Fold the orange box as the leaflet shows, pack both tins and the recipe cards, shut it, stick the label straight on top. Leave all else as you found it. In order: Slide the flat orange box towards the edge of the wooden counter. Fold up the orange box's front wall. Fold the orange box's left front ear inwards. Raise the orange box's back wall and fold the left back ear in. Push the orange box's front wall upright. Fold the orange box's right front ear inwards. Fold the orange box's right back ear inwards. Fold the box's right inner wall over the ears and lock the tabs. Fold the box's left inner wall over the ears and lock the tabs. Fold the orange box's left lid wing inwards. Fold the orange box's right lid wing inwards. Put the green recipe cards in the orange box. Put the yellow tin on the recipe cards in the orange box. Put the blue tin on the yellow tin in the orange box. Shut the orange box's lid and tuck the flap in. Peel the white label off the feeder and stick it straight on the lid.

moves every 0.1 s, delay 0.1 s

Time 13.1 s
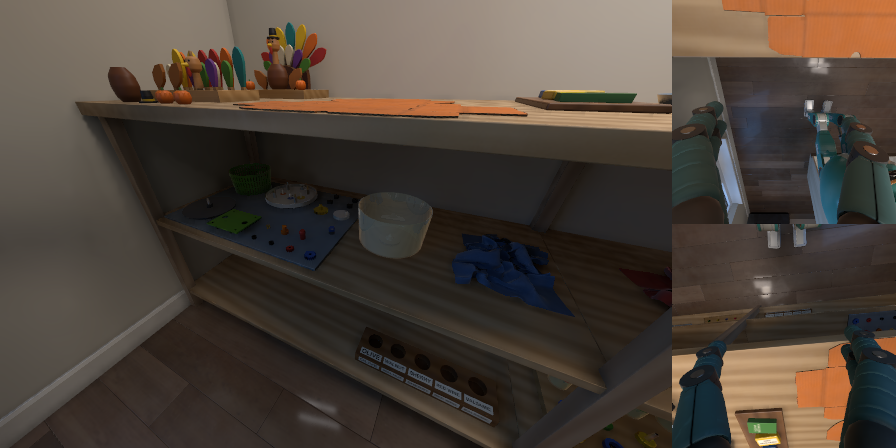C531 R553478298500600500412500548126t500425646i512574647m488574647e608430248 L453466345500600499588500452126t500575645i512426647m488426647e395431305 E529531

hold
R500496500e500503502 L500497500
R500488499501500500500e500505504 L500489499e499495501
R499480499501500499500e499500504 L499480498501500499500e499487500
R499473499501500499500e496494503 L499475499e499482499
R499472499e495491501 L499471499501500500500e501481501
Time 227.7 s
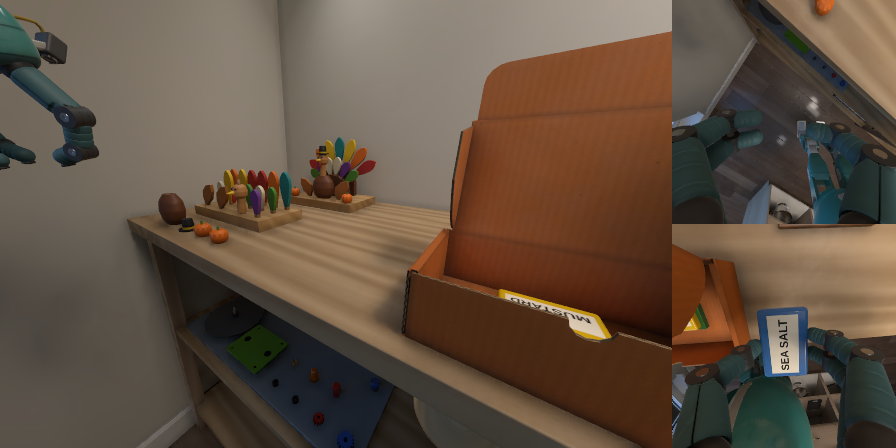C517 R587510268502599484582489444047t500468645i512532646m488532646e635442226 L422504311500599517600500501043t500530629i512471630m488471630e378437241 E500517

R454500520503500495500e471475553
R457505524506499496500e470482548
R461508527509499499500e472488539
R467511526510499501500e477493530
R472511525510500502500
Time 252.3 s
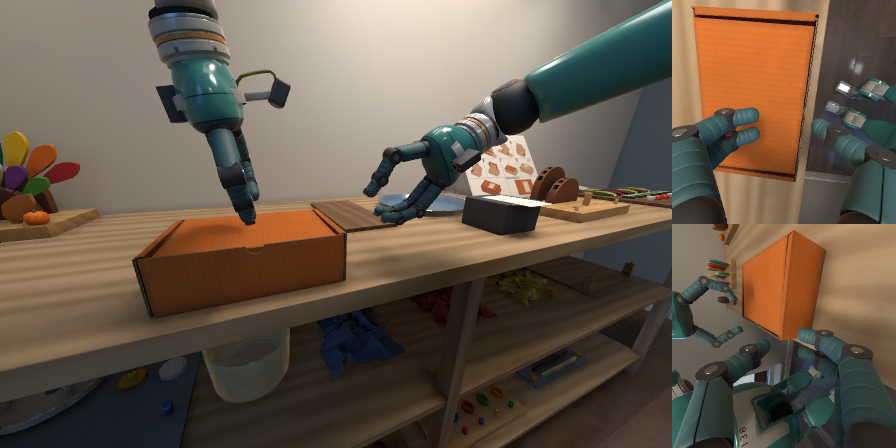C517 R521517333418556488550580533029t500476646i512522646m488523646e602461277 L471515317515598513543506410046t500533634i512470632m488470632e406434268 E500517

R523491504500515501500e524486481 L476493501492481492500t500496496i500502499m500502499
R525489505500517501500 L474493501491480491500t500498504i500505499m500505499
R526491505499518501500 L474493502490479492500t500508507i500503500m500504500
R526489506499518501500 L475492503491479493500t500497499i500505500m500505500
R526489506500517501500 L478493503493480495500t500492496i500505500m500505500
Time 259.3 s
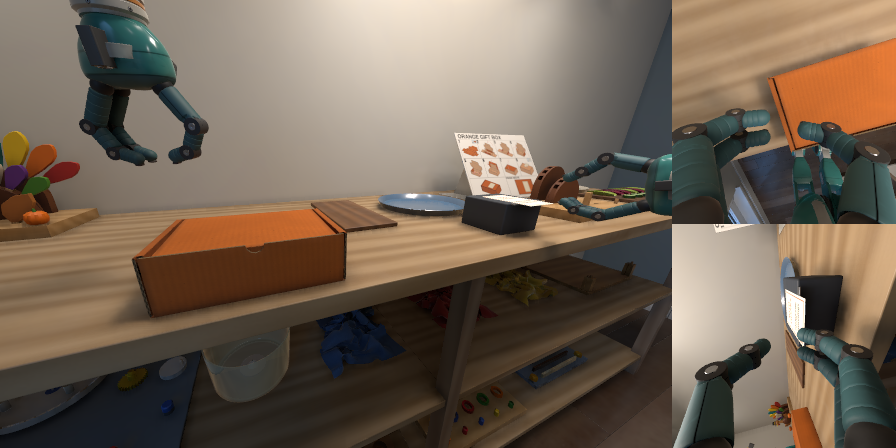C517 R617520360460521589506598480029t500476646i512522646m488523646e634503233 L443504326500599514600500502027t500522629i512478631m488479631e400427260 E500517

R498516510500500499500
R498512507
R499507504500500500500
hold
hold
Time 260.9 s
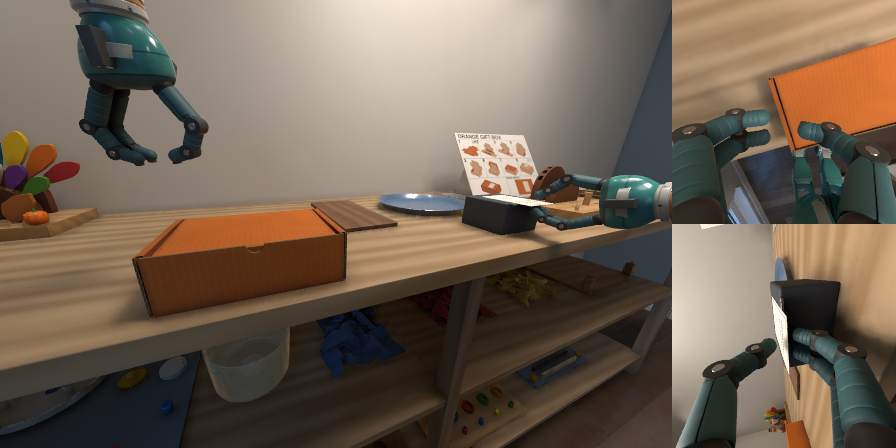C517 R613526369460521589507598480015t500485646i512516646m488516646e627508243 L443504326500599514600500502027t500522629i512478631m488479631e400427260 E500517

R500500500t500505500i500496500m500496500
Rt500505500i500496500m500496500
Rt500505500i500495500m500495500
Rt500505500i500495500m500495500
Ri500495500m500495500
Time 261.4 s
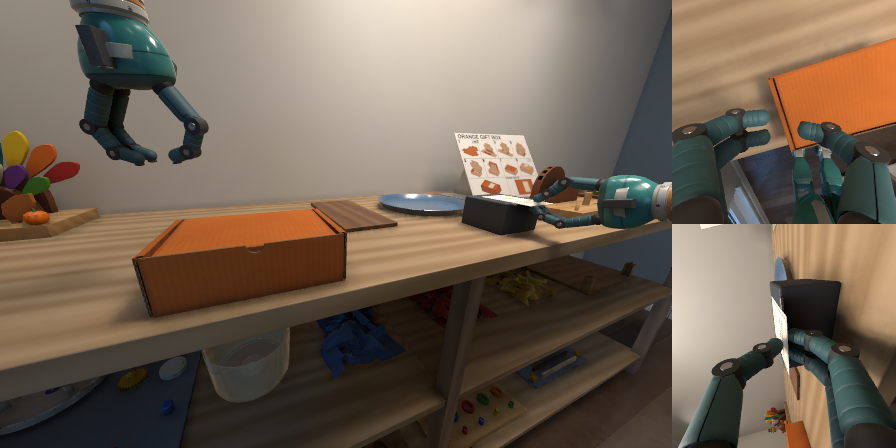C517 R613527369460521589507598480001t500492646i512510646m488511646e627508243 L443504326500599514600500501027t500522629i512478631m488479631e400427260 E500517

Ri500495500m500495500
Rt500503498i500499499m500499499
Rt500508496i500496498m500496498
Rt500513493i500493496m500493496
Rt500513494i500491496m500491496
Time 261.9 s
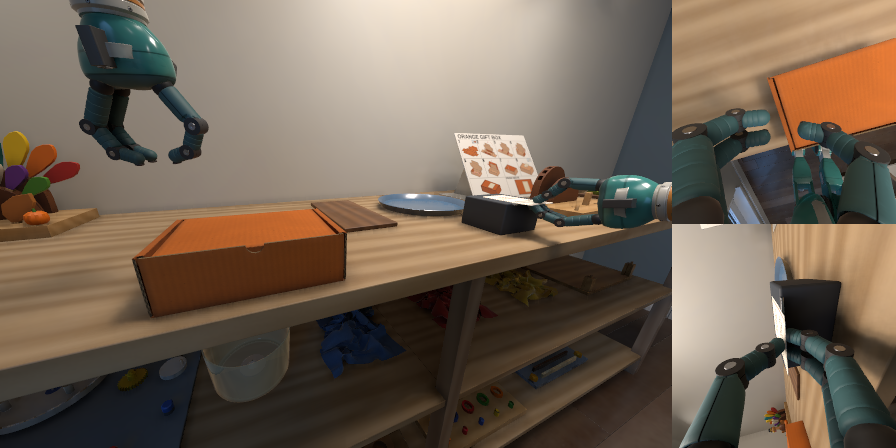C517 R613526369460521589507598480000t500494645i512508646m488508646e627508243 L443504326500599514600500502027t500522629i512478631m488479631e400427260 E500517

hold
Rm500491496
Ri500491496
R500498499
R500496499
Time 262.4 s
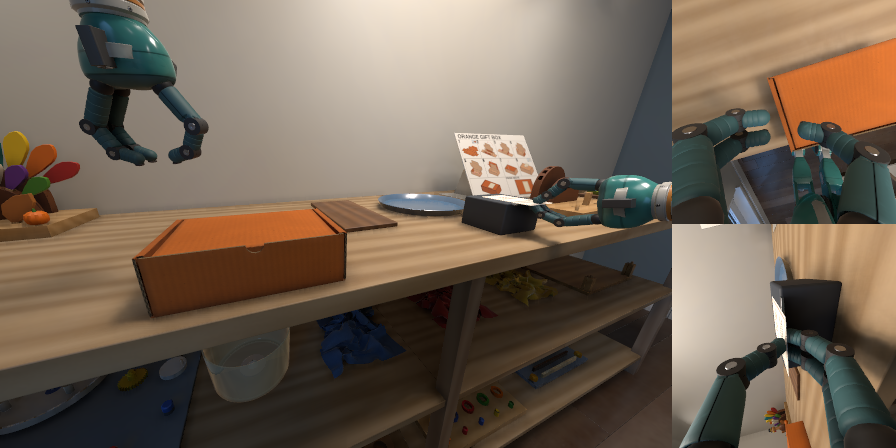C517 R613526369460521589507598480000t500495645i512508646m488508646e627508243 L443504326500599514600500502027t500522629i512478631m488479631e400428260 E500517

R501493498
R501489497
R501486495
R502485495
R503483492
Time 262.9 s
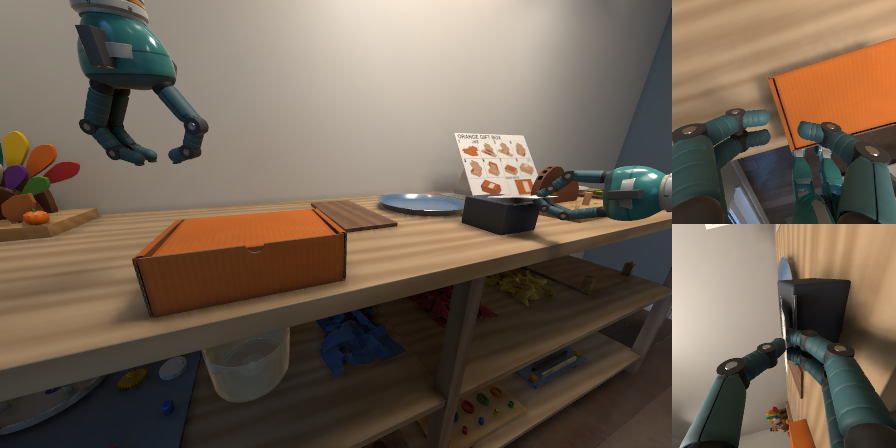C517 R613521368460521589507598480000t500495645i512508646m488508646e630504241 L443504326500599514600500501027t500522629i512478631m488479631e400427260 E500517

R503481488
R505480483
R507480479
R509481474
R509483472
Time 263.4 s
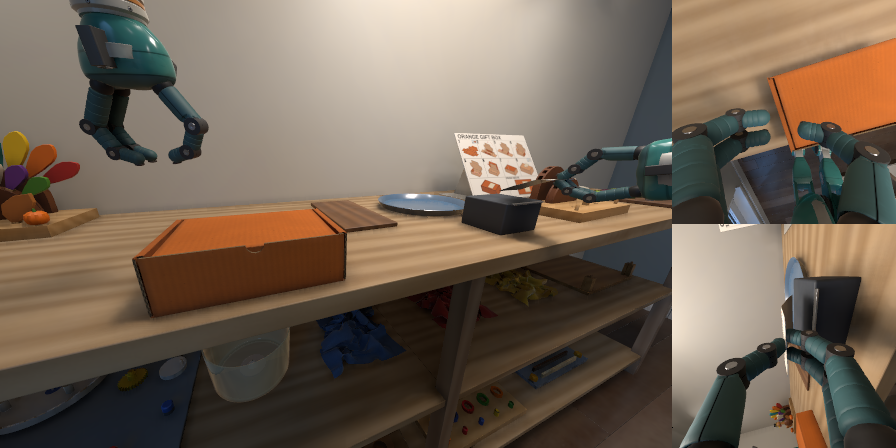C517 R616510359460521589507598480000t500495645i512508646m488508646e637495231 L443504326500599514600500501027t500522629i512478631m488479631e400428260 E500517

R507487477
R505492485
R502496493
hold
hold
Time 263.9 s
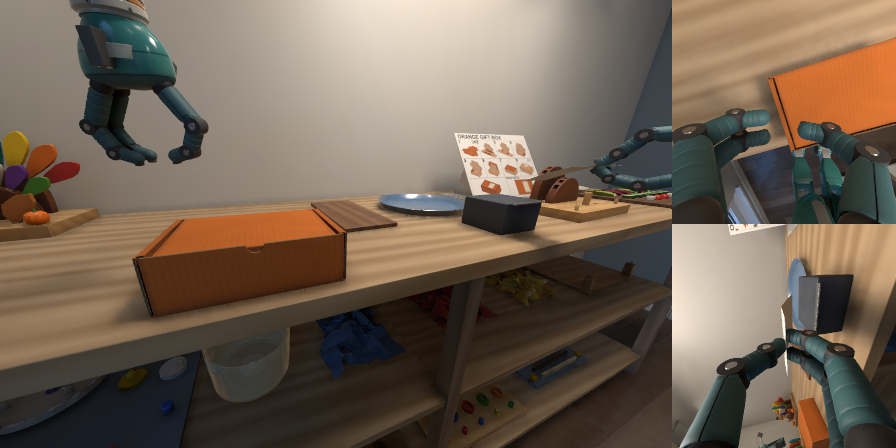C517 R619505350460521589507598480000t500495645i512508646m488508646e640491223 L443504326500599514600500502027t500522629i512478631m488479631e400428260 E500517

hold
R492501498499500500500 L504500502499498500500e507497503
R481501496 L510500505499496500500
R466501494498500499500 L518500509498494500500
R456503491497500499500 L523501511497493499500
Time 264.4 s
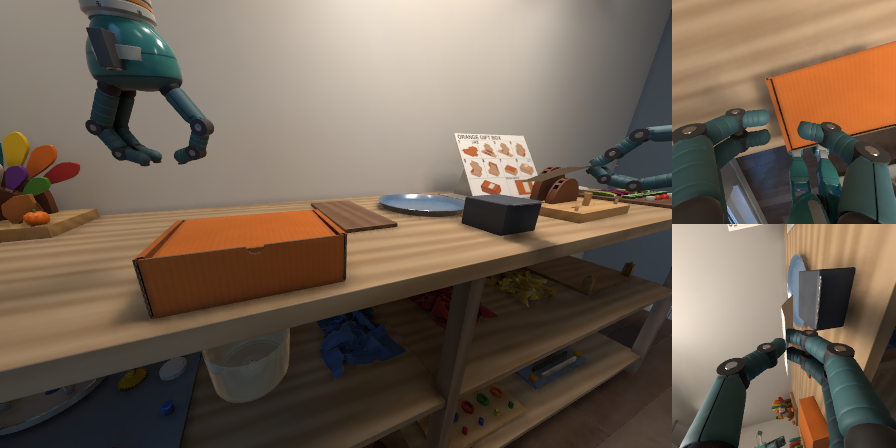C517 R614506349460522589507598479000t500495645i512508646m488508646e641487223 L446504327499599513600500506027t500522629i512478631m488479631e405427263 E500517

R459501491497500499500 L521500511498493499500
R468501492497499499500 L516500508498494499500
R471500494 L514500507498495500500
R472500494498499499500 L514500507498496500500
R472500494e495470511 L514500508499495499500
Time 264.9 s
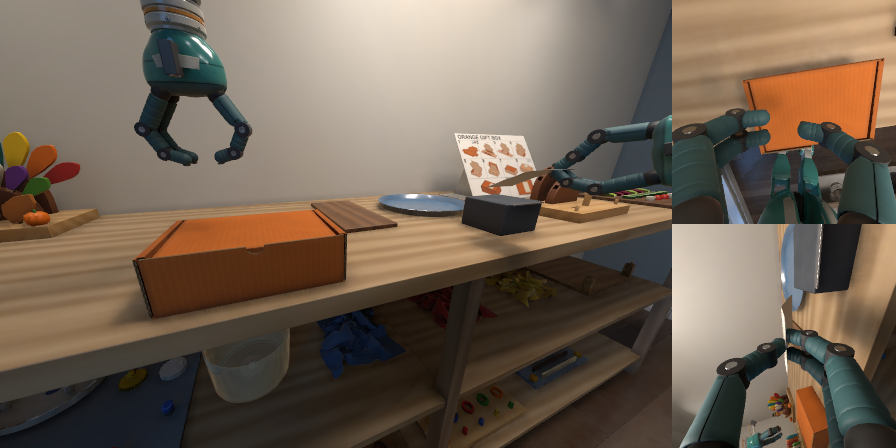C517 R594506345460526588509597476000t500495645i512508646m488508646e641468227 L456504333499600508598500517027t500522629i512478631m488479631e415429270 E500517

R472501493498500500500e495479510 L514500508499495499500
R471502493497500499500e496489510 L515500507498495500500
R468500493497500499500e495491512 L517499508498494500500
R458502493496500499500e493493519 L520501511497493499500
R448497494497499499500e490493525 L522497512498493499500
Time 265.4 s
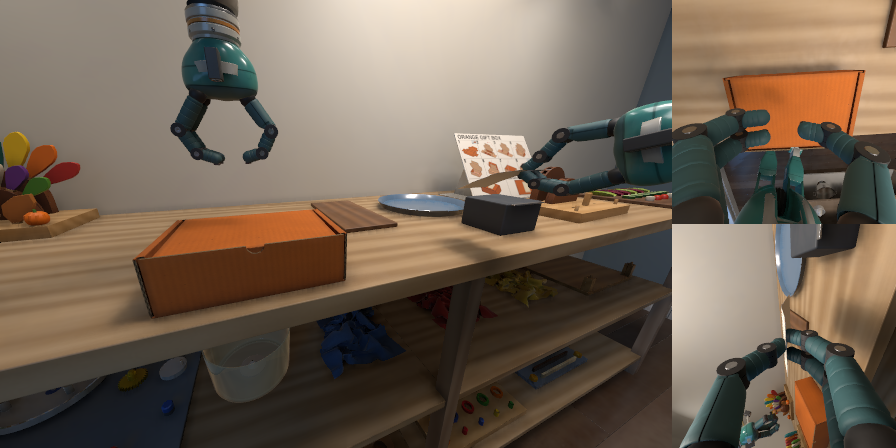C517 R577506341461530587510595472000t500495645i512508646m488508646e637461234 L464504337499600504596500528027t500522629i512478631m488479631e425431275 E500517

R443503496496499499500 L516503508498494500500
R442499500496500498500 L510500505499496500500
R442501500496500498500 L505500502
R443501500496499499500
R443501498496499499500
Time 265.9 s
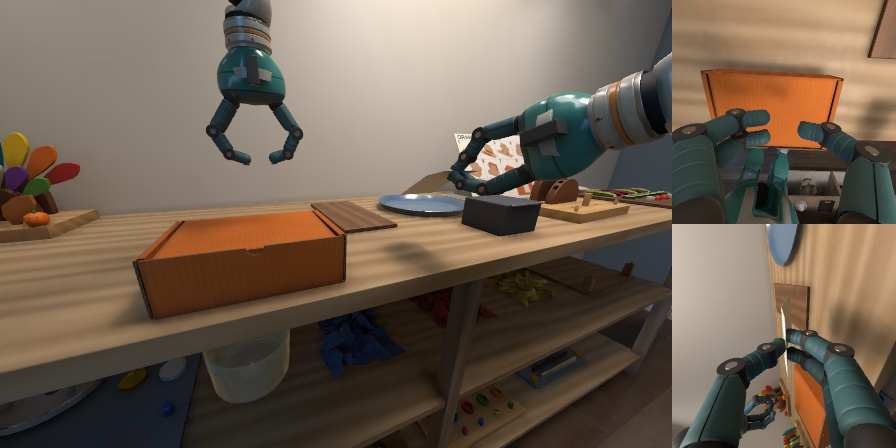C517 R545507340461537584513593465000t500495645i512508646m488508646e626461255 L471504340499600502594500535027t500522629i512478631m488479631e431434278 E500517

R443502494497500499500
R443504490497500499500
R445504486497500499500
R446505482497500499500
R447506479497499499500e455503530
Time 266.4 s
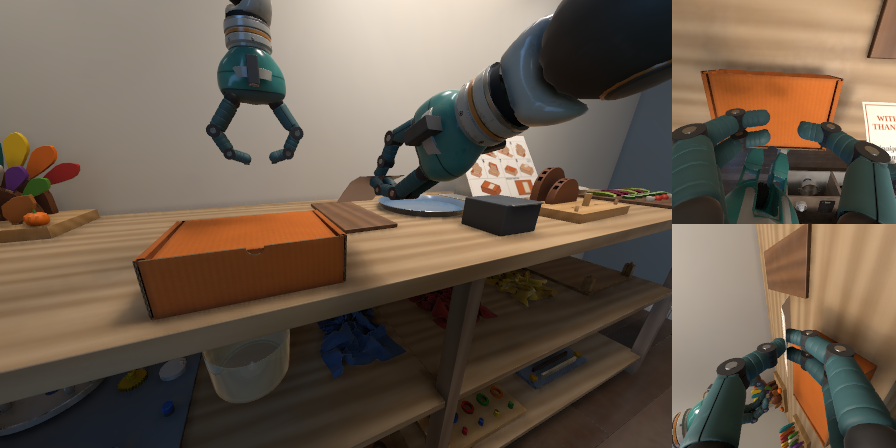C517 R514509335462543582515590460000t500495645i512508646m488508646e605464276 L471504340499600502594500535027t500522629i512478631m488479631e431434277 E500517

R450507478497499499500
R454508479496500499500
R458508481497500499500
R463508483498500499500 L500500500
R473506487498500500500
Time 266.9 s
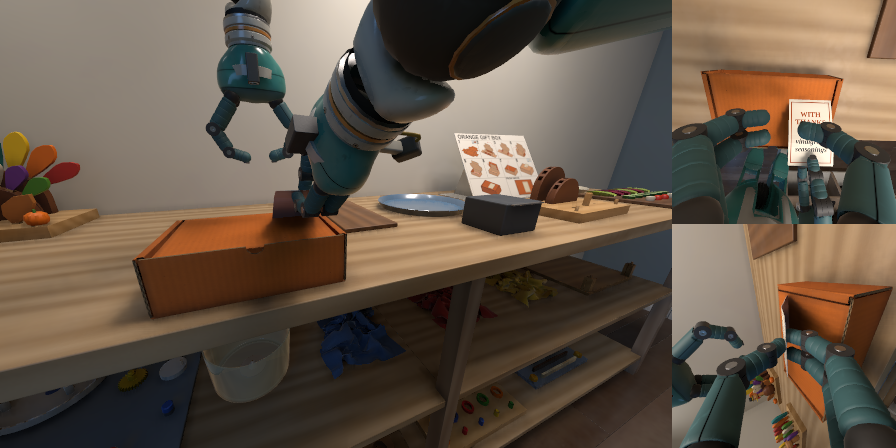C517 R488513323462548579517587455000t500495645i512508646m488508646e580467286 L471504340499600502594500535027t500522629i512478631m488479631e431434278 E500517

R483504493498500500500
R492502497
hold
hold
L500501500
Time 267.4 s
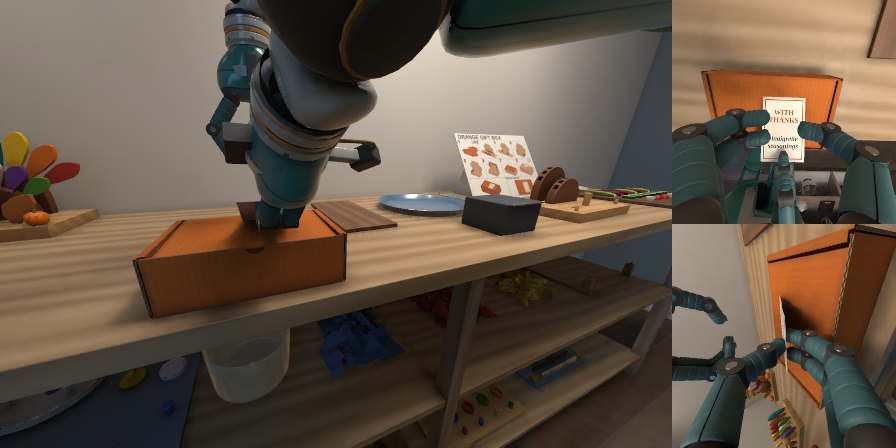C517 R481514320462550578517586453000t500495645i512508646m488508646e575468288 L471504340499600502594500535027t500522629i512478631m488479631e431434278 E500517

R500502501 L500505500
R499504502 L500510500
R498507503 L501518500
R497509504 L501524500
R497510505 L501528500
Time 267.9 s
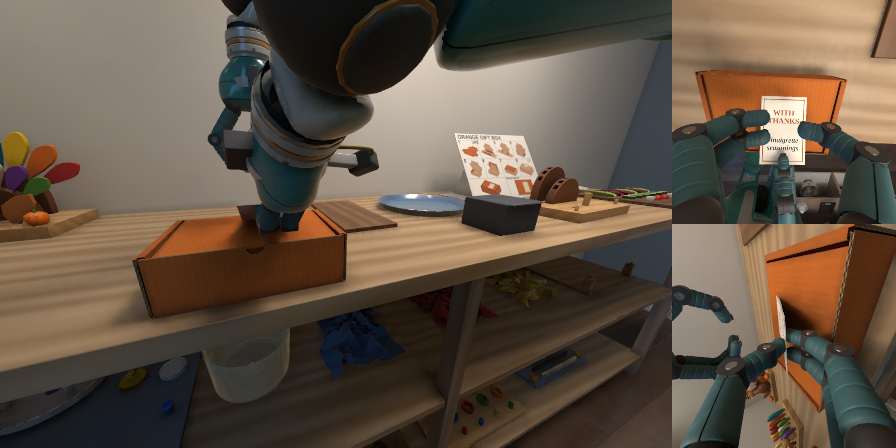C517 R481516321462550578517586453000t500495645i512508646m488508646e574470288 L471510340499600502594500535027t500522629i512478631m488479631e431437279 E500517

R498509505 L502527500e502509504
R498507503 L502524500e503508504
R499504502500501500500 L501520500e501507503
L500516500
L500513500
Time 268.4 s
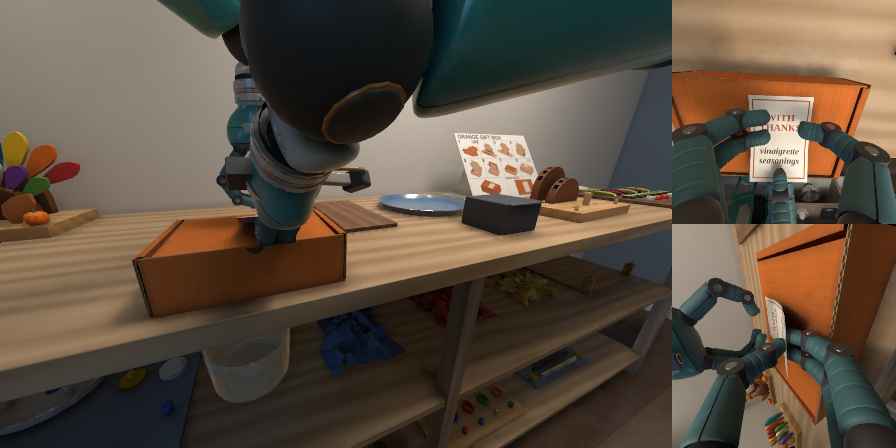C517 R480520323463550578517586453000t500495645i512508646m488508646e573472288 L472523340499600502594500535027t500522629i512478631m488479631e432441281 E500517

L500510500
R500500500 L500509500
L500505500
L500504500
hold
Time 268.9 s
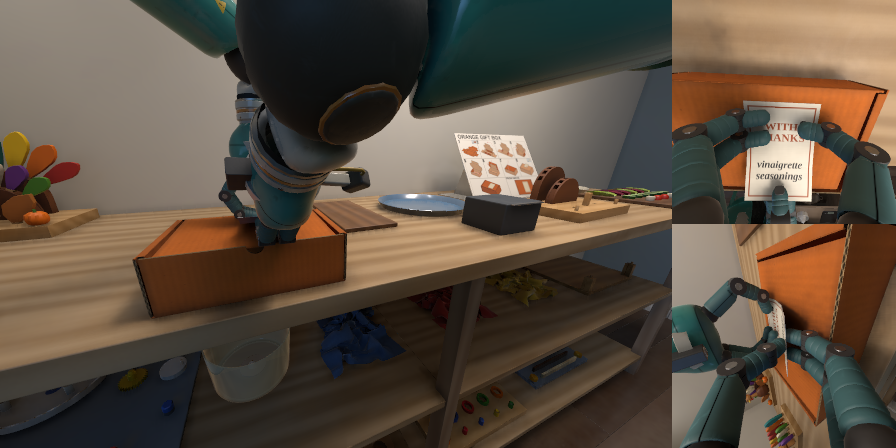C517 R480520323463550578517586453000t500495645i512508646m488508646e573472288 L471526341499600502594500535026t500522629i512479631m488479629e432443282 E500517

hold
R500500501t500508496i500492497m500493497 L500504500m500499502
Rt500503499i500497499m500497499 L500505500
R500500501t500499500i500501500m500501500 L500506500
Rt500498500i500502500m500502500 L500507500
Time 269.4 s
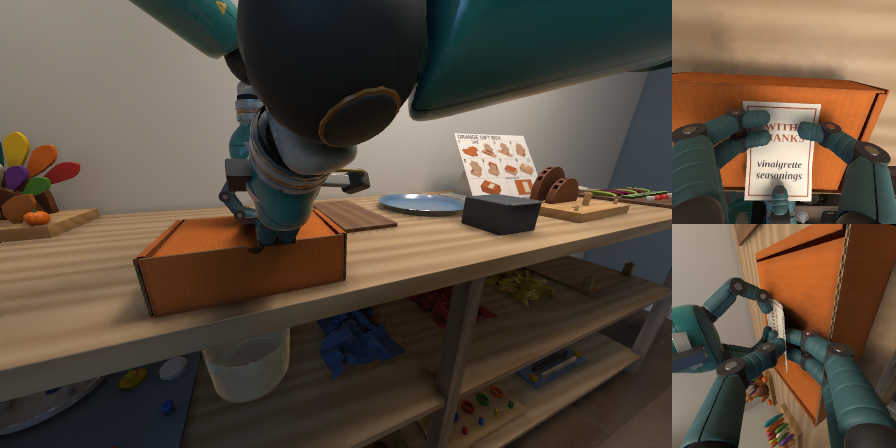C517 R480520323463550578517586453000t500494645i512508646m488508646e573472288 L471527341499600502594500535026t500522629i512479630m488479630e432443282 E500517

R499501502t500497500i500503500m500504500 L500507499i500501501m500499503
Rt500496500i500504500m500505500
R500501500499500499500t500489500i500510500m500511500
R501500498498500499500i500512500m500512500 L500507500t500500501m500498503
R502500495497500499500i500513500m500512500 Li500500502
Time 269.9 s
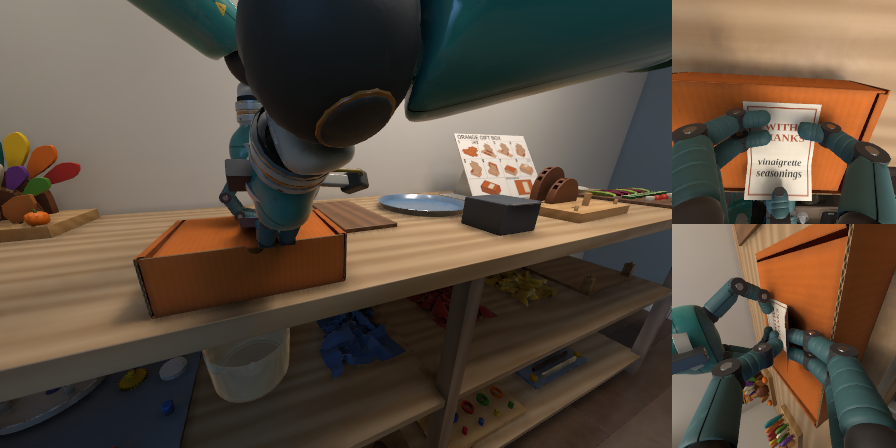C517 R480520324463551578517586452009t500487646i512512646m488513646e573471288 L471527341499600502594500535026t500522629i512479630m488480630e432443282 E500517

R503501492496500498500i500512500m500511501
R504501490495500498500m500510501 L500507500t500501501i500499502
R504501489495500498500i500509501
R504501488495500498500i500509501m500508501 Lm500497504
R503500489495500498500m500507501 Lt500502502i500497503m500496504
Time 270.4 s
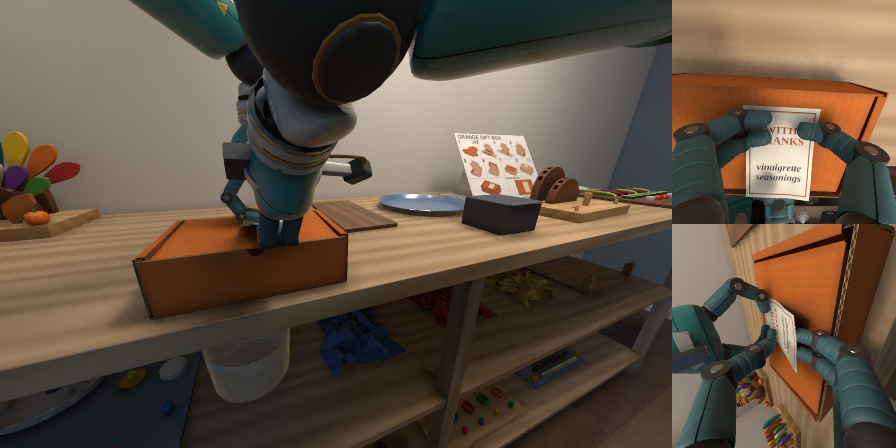C517 R481519321465557574519582446021t500482645i512519646m488520646e573468288 L472527341499600502594500535024t500522629i512481630m488480630e432443282 E500517

R502500490496499499500m500506501
R502501492497499499500i500506501 Li500496503m500495504
R502501493i500505501m500503501 Lm500494504
Ri500505501 Lt500502502i500496503
Ri500504501m500498500 Li500496503
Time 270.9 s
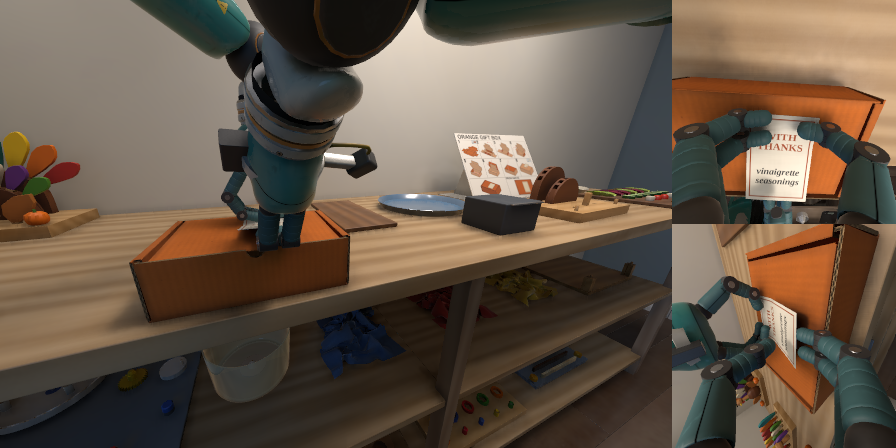C517 R482519318466562571521579442024t500482645i512522647m488525647e574467288 L472527341499600502594500535025t500522629i512480630m488480630e432443282 E500517

Ri500502500m500497500 Li500495503m500494504
Ri500501500m500495499 Lm500493504
R500500500m500494499
R501500498i500500501 Li500495503
R501500497i500499500m500497500 Li500494503m500493504
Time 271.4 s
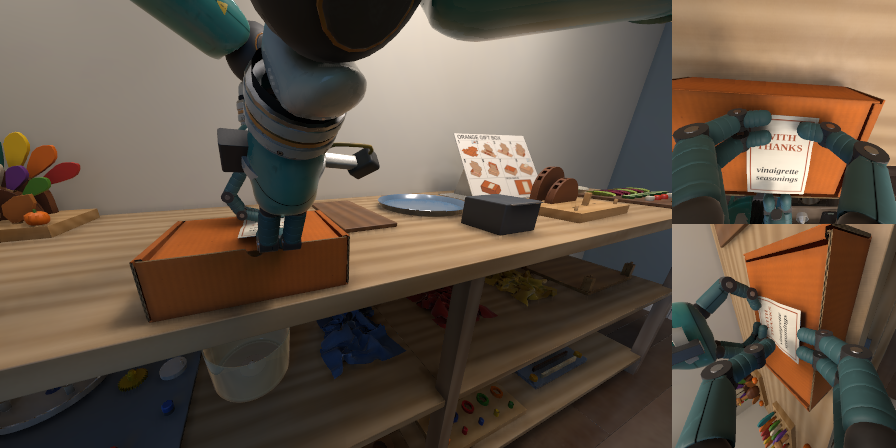C517 R482519317466562571521579442022t500482645i512523647m488520647e574467288 L472527341499600502594500535025t500522630i512480630m488480630e432443282 E500517

R502499496i500497500 Lt500503502
R502499496i500495499 Lm500492504
R501499496
hold
R500500499i500498500
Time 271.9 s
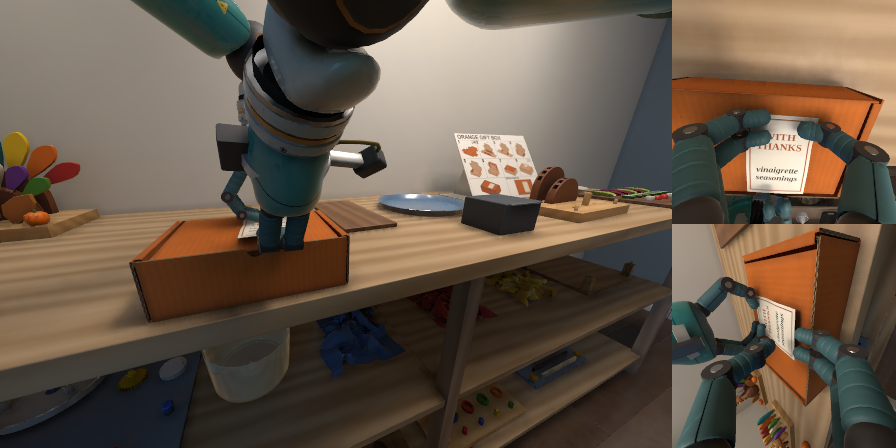C517 R483518315466561571521579442019t500482645i512519647m488518647e574467288 L472527341499600502594500535026t500522630i512479630m488479631e432443282 E500517

hold
Lt500503501
hold
hold
hold
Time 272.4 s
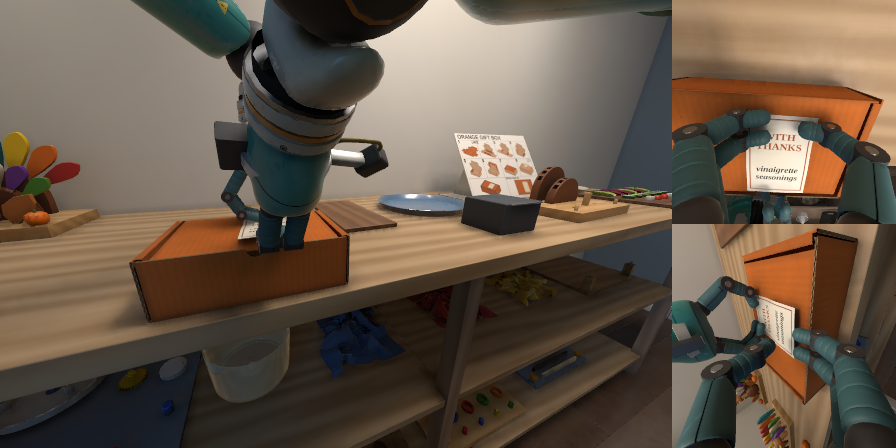C517 R483518314466561571521579442018t500482645i512517647m488518647e574466288 L472527341499600502594500535027t500523630i512479630m488479631e432443282 E500517

R499501502 Lm500492503
hold
R499501501 Lt500501501
hold
hold
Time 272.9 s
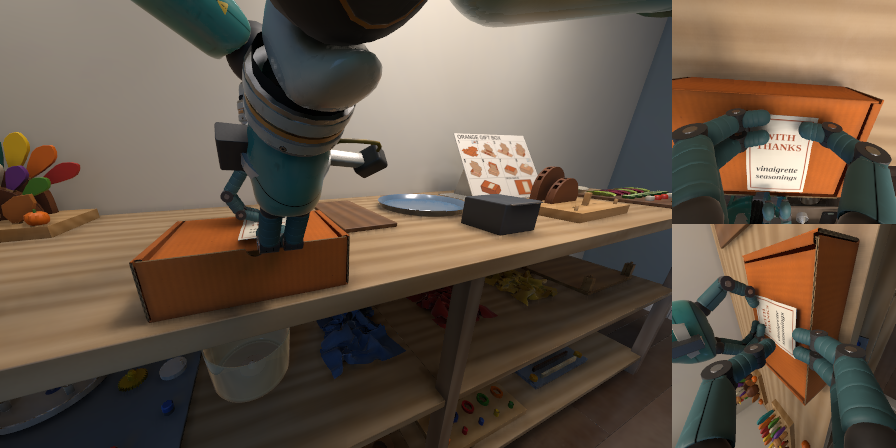C517 R483518315466562571521579442018t500482645i512517647m488518647e574467288 L472527341499600502594500535028t500523630i512479630m488478630e432443282 E500517

R506498498t500496500i500503500m500503500
R514495497501499501500t500492500i500507500m500507500 L497507499i500495503m500494504
R525489501503498503500t500493500i500507500 L498506498t500500501
R533485507504497504500 L499506495m500495504
R537483515503496504500 L501506490i500495503
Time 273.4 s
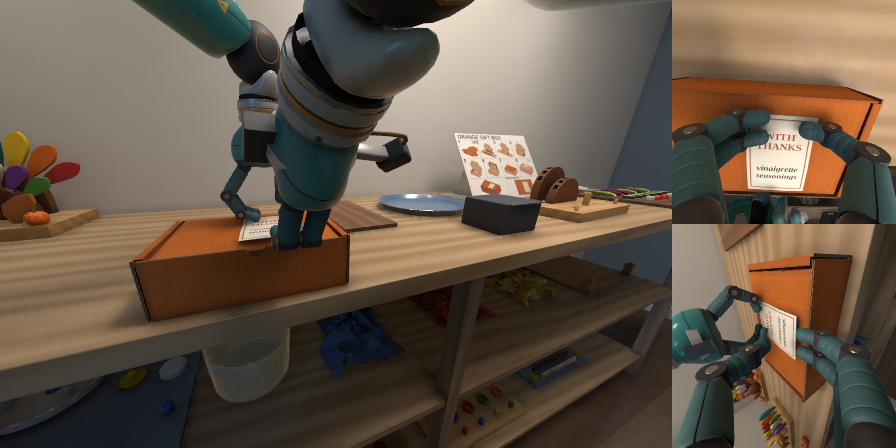C517 R491514314463558572520581445031t500475646i512523647m488523647e588464284 L472526340499600502594500535029t500523630i512478631m488477631e432443282 E500517

R537483521501496503500 L504506485m500496503
R535483524499497502500 L505506483
R534484525499498502500 L505507482t500499500m500497503
R533484526499498501500 L505507481t500499499i500498501m500498503
R529486523499498501500 L506507481i500499501
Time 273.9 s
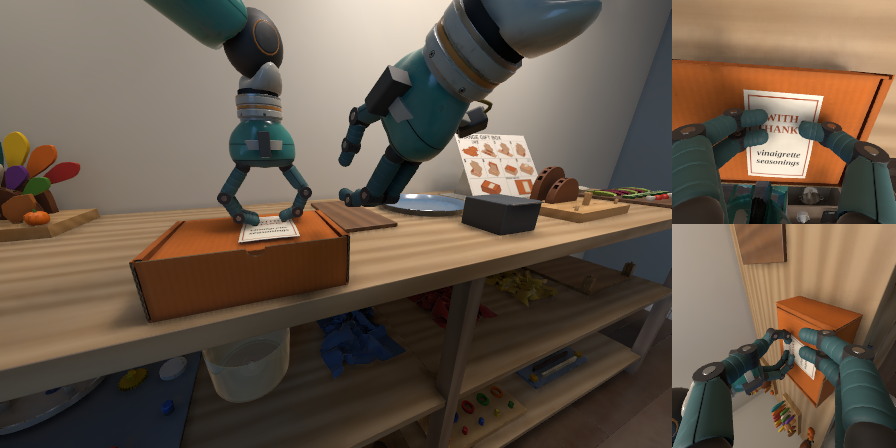C517 R511505326456556570519582446033t500474646i512524647m488524647e610457271 L475526333499600502594500535029t500523630i512476632m488477631e430439280 E500517

R520490515499498501500 L506507481i500500501
R510496508 L505507482i500500501m500498502
R503499504 L505506482i500500501
L505506482i500500501
R500500500 L505503484m500498502e501492496
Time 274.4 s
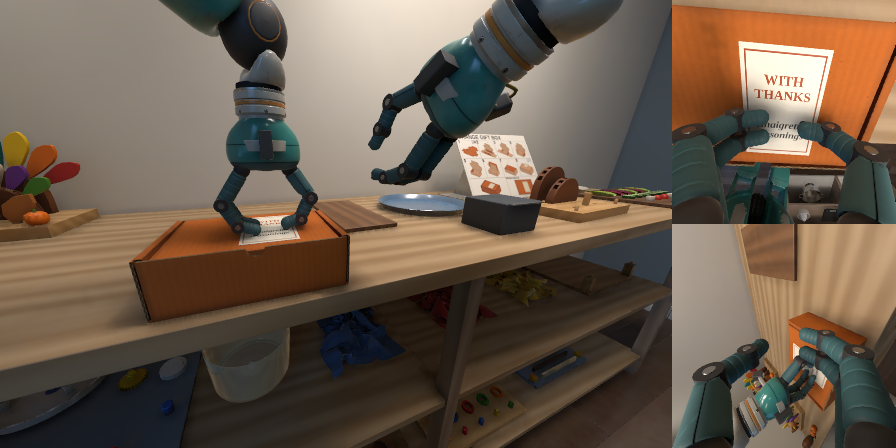C517 R518501332454556568520582446033t500474646i512524647m488524647e614454267 L478527324499600502594500535027t500522630i512478631m488478631e429435278 E500517

L504498487
L502487494
L499475503i500501499m500500499
L494466514m500502498
L491462524
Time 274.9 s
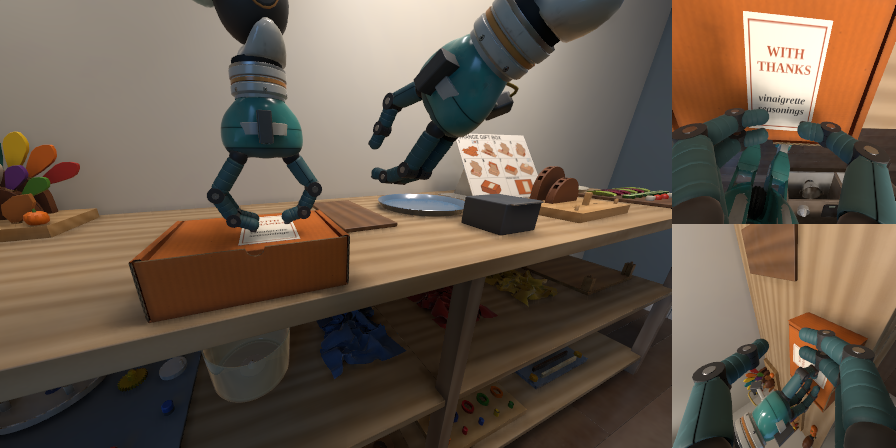C517 R518501332454556569519582446033t500474646i512524647m488524647e614454267 L479519321499600502594500535028t500522630i512478632m488477632e428430275 E500517

L490460529500501500500
L490461529
L491468523
L494478516
L496490509
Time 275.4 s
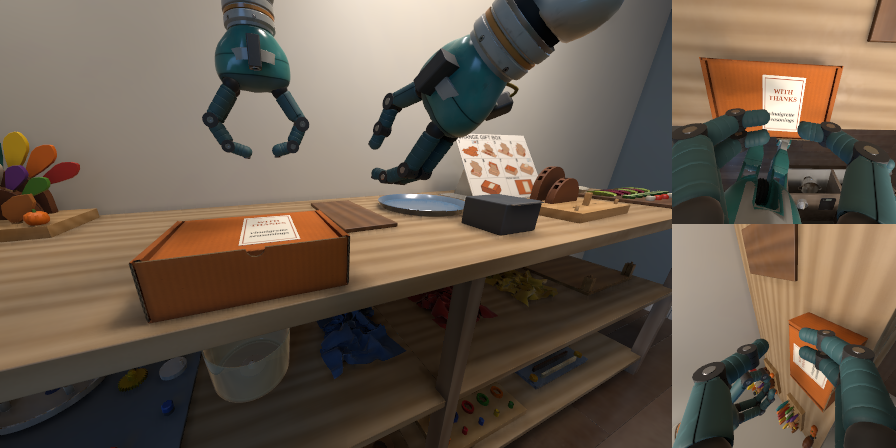C517 R518501332454556569519582446033t500474646i512524647m488524647e614454267 L473499335500600502594500534027t500522630i512478631m488478631e430429275 E500517

L499498503
L500501500500501500500
hold
hold
hold
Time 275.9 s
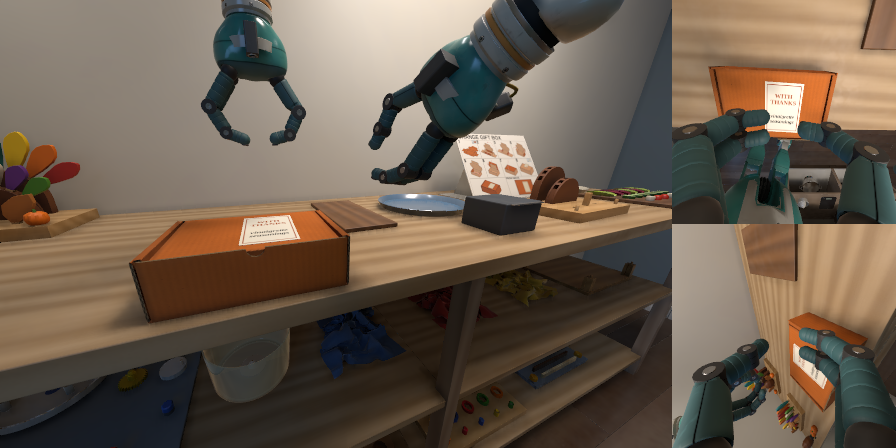C517 R518501332454556569520582446033t500474646i512524647m488524647e614454267 L473497337499600502594500533027t500522630i512478631m488478631e430430275 E500517

hold
L501501501
hold
R501501500
L500501500
hold
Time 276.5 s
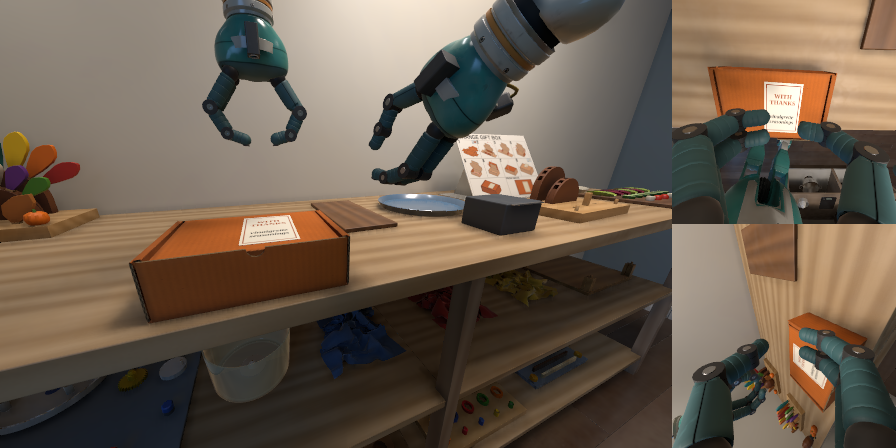C517 R519501332454556569520582446033t500474646i512524647m488524647e614454267 L473498337499600502594500533027t500522630i512478631m488478631e430430275 E500517

hold
hold
hold
hold
hold
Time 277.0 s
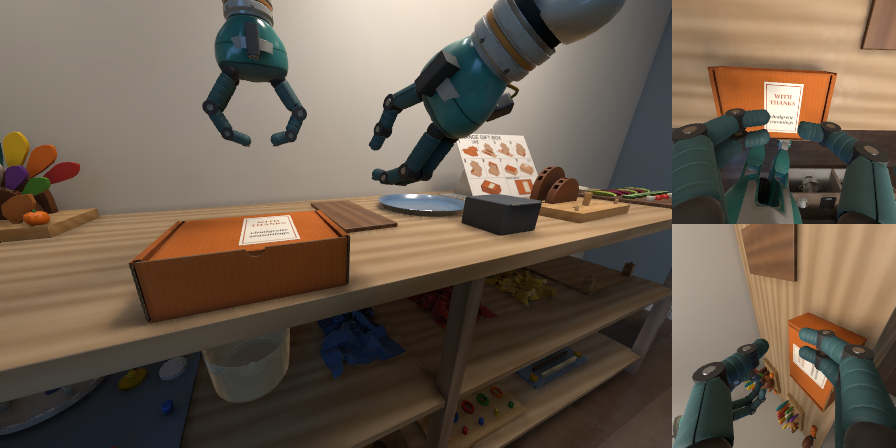C517 R519501332454556569520582446033t500474646i512524647m488524647e614454267 L473498337499600502594500533027t500522630i512478631m488478631e430430276 E500517

hold
hold
hold
hold
hold
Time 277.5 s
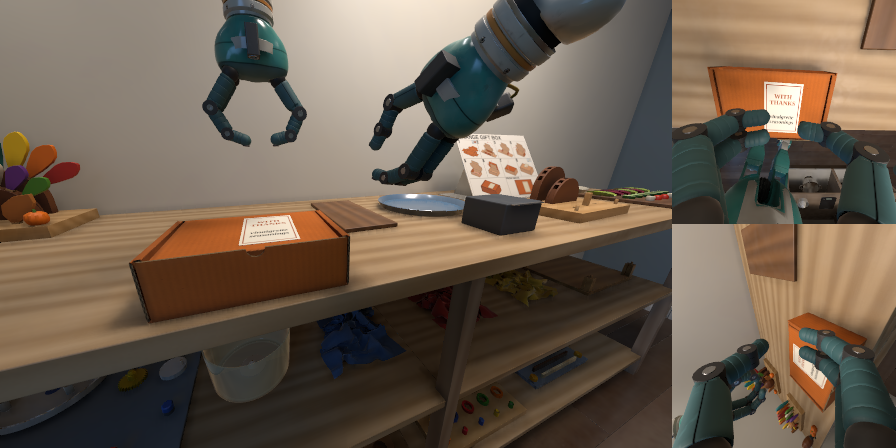C517 R519501332454556569520582446033t500474646i512524647m488524647e614454267 L473498337499600502594500533027t500522630i512478631m488478631e430430276 E500517

done
